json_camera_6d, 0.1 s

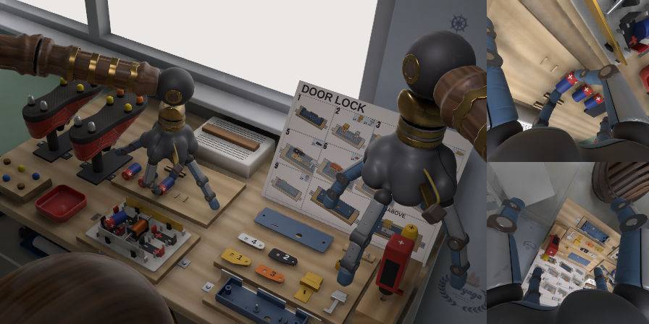R 218 110 846, -5 79 61, -71 -45 54, 195, tips 0 -110 179, 109 0 179, 0 109 179, -109 0 179. L -191 48 1394, -17 74 65, -51 50 -70, 45, tips 0 31 179, 144 0 159, 0 -33 178, -142 0 161. Base. Camera 936, 5 -79 -61
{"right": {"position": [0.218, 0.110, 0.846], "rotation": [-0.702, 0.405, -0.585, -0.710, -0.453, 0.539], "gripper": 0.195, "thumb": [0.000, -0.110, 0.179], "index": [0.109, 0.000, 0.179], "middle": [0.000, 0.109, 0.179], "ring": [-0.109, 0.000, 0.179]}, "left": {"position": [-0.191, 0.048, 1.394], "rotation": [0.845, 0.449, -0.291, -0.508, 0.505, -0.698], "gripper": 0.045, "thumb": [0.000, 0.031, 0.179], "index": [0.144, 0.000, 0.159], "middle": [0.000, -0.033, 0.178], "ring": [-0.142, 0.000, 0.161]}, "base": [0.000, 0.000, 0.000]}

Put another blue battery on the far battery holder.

{"right": {"position": [0.218, 0.110, 0.846], "rotation": [-0.702, 0.404, -0.586, -0.710, -0.453, 0.539], "gripper": 0.195, "thumb": [0.000, -0.110, 0.179], "index": [0.109, 0.000, 0.179], "middle": [0.000, 0.109, 0.179], "ring": [-0.109, 0.000, 0.179]}, "left": {"position": [-0.190, 0.044, 1.389], "rotation": [0.845, 0.449, -0.291, -0.508, 0.505, -0.698], "gripper": 0.028, "thumb": [0.000, 0.017, 0.172], "index": [0.136, 0.000, 0.165], "middle": [0.000, -0.012, 0.168], "ring": [-0.135, 0.000, 0.166]}, "base": [0.000, 0.000, 0.001]}
